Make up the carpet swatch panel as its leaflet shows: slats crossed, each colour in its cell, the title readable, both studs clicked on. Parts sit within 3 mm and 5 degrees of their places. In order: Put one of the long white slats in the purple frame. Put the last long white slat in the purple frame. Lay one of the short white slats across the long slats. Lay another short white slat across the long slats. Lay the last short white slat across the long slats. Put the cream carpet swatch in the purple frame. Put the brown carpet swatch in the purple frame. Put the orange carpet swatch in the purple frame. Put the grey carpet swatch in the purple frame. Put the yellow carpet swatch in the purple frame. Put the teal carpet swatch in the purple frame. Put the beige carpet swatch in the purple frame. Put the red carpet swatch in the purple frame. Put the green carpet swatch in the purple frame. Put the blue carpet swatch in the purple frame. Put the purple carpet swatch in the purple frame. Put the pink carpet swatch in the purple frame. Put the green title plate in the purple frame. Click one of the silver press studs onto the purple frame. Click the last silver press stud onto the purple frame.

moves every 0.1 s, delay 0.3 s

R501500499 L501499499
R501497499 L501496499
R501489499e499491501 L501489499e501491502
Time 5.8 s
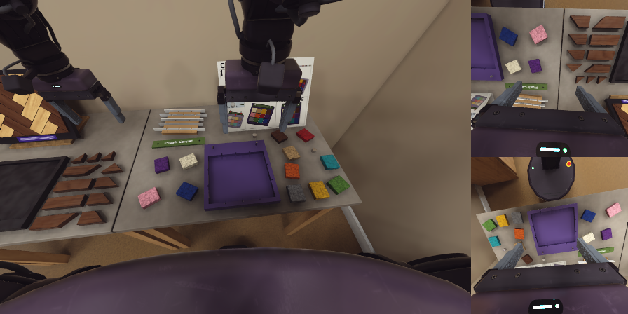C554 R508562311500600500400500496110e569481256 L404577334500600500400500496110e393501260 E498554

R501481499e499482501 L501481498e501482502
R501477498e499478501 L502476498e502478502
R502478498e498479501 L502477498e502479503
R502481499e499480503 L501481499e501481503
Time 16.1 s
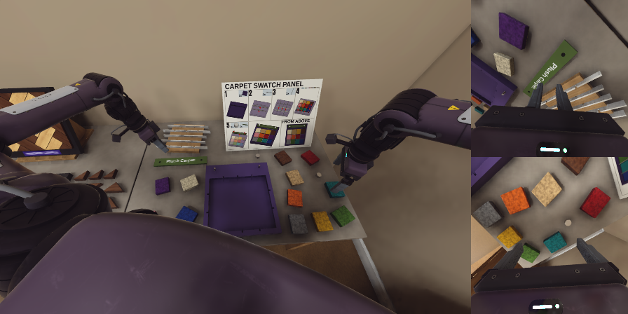C555 R587627316500600500541500591110e612527252 L424637355536593493446527580026e380553289 E522555

L510501507504515506500e512493519
L506498508504514506500e511491517
L503496508505513506500e512489514
L500495508505512506500e511488512
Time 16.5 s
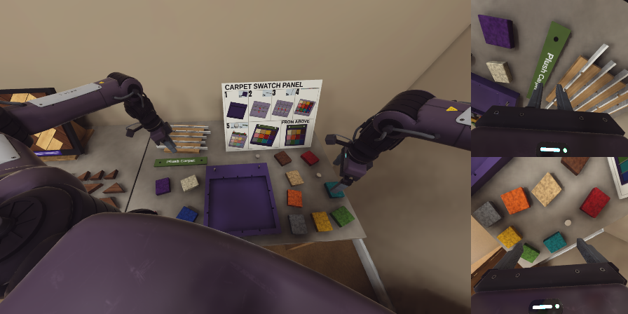C555 R587627316500600500541500591110e612528252 L431640358526596491467517593026e385553297 E522555

L498494508504511507500e512488513
L496493508504510507500e511488511
L495492508504508506500e508489508
L495492507503507505500e509488508
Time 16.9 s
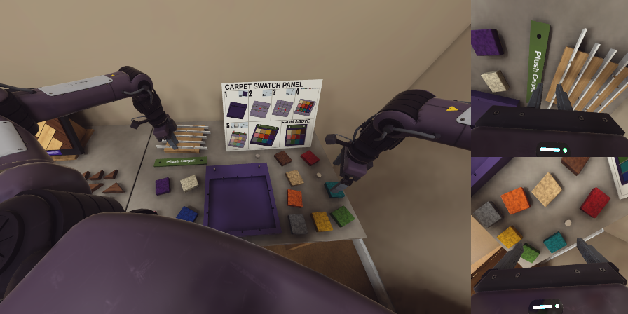C555 R586627316500600500541500591110e612527252 L432638362516599494485509599026e389548303 E522555

L495493506502506505500e508489507
L495493505503505505500e507492506
L495493504502504504500e505492504
L496494503501503503500e505494504
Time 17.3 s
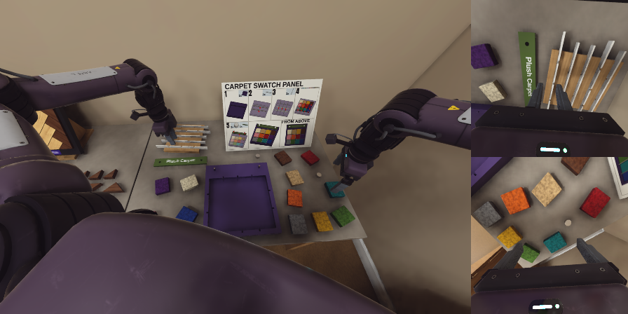C555 R586626316500600500541500591110e612527251 L429635366506600497497503600026e392543305 E522555

L497496501501502502500e505495504
L499498500
hold
hold
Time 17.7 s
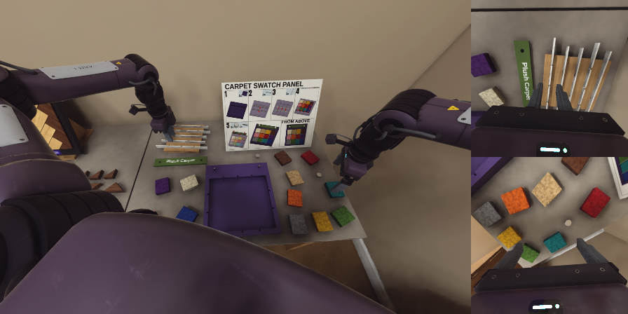C555 R586627316500600500541500591110e612527252 L427633368501600499503501600026e393540307 E522555

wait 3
L504504498
L509510498e505508507
L513518498501501501500e507514510
L515525498e510512512
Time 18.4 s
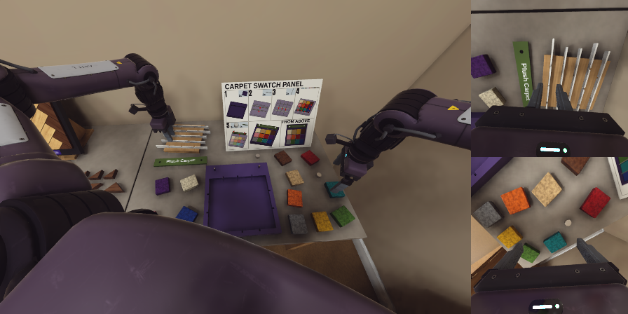C555 R586627316500600500541500591110e612527251 L427633369500600500503500600026e394539307 E522555

L512526499e510510511
L506523499e507512508
L502518498
L501512498
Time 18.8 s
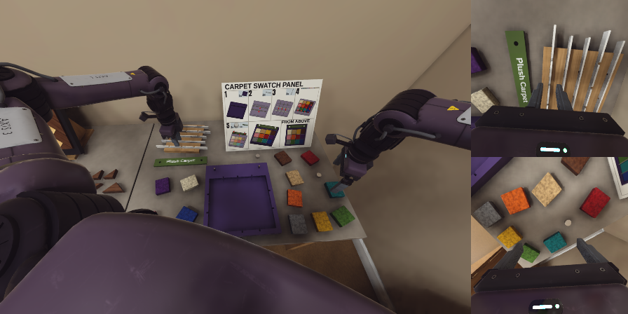C555 R586627316500600500541500591110e612527252 L432643368499600500504500600026e396544310 E522555

hold
L500500499
hold
L500499499500500500474
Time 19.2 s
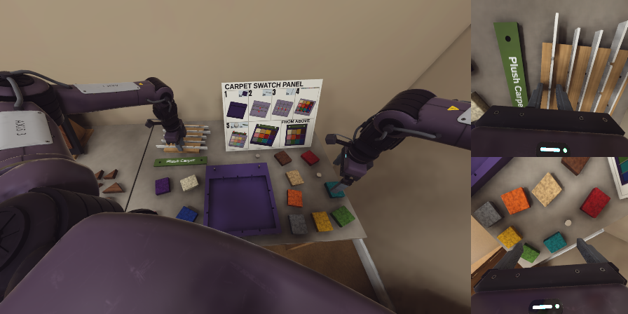C555 R586627316500600500541500591110e612527251 L433650368500600500504500600026e398548312 E522555

hold
hold
hold
hold
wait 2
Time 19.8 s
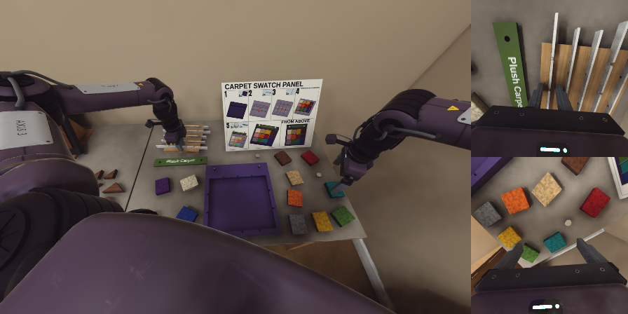C555 R586627316500600500541500591110e612527251 L433650369500600500504500600026e398548312 E522555

hold
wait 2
L501490498
L504482496
L514478487500499501500
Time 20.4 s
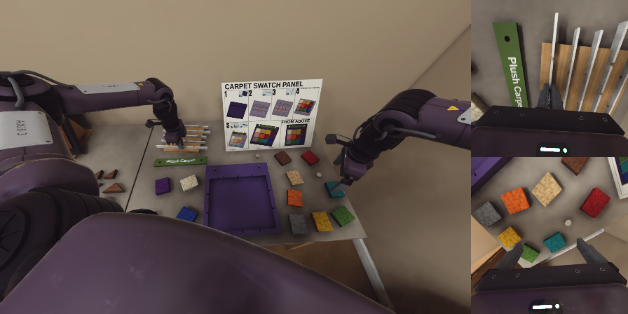C555 R586627316500600500541500591110e612527251 L433650369500600500504500600003e398548312 E522555

L525477477500498501500
L533481470500498501500
L536487467
L537492466499499501500e509494508
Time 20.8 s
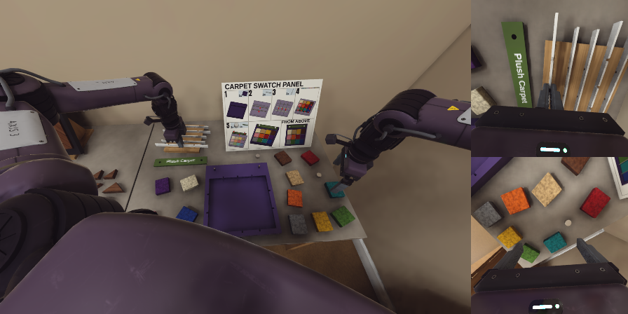C555 R586627316500600500541500591110e612527251 L436644366499600501504500600003e396546310 E522555

L537494466499498501500e515492512
L538495467
L538496466500499500500
L537497465500498501500
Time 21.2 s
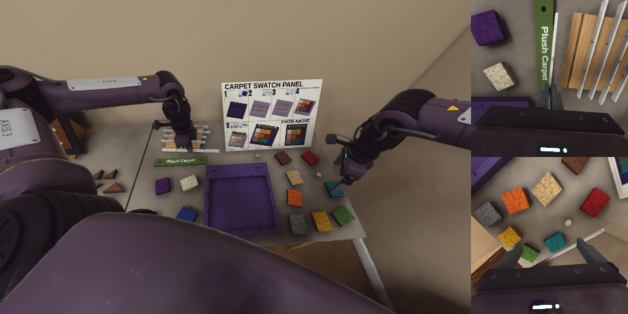C555 R586627316500600500541500591110e612527252 L451638353498600501501499600003e397545311 E522555

L537497466
L537498466499499500500e532491518
L537499466499498501500e539486519
L537500466e543491518
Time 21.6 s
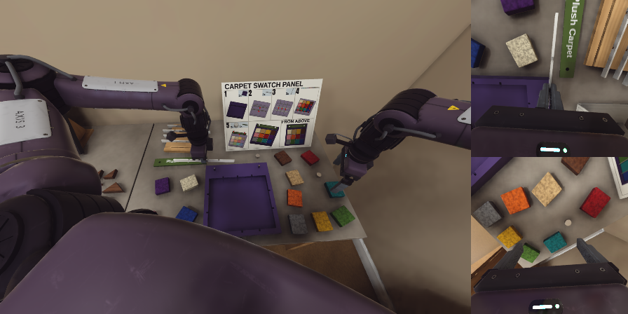C555 R586627316500600500541500591110e612527252 L466636340497600501499499600003e404542317 E522555

L537502466500498500500e542499516
L536503468500498500500e544496513
L532504471e548491508
L525505476500499501500e538496506
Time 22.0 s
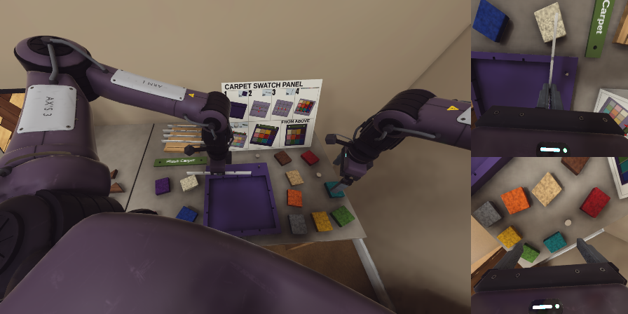C555 R586627316500600500541500591110e612528252 L484636324495600500496499600003e420539325 E522555

L517506483e526503504
L509508491
L502509497
L498507500
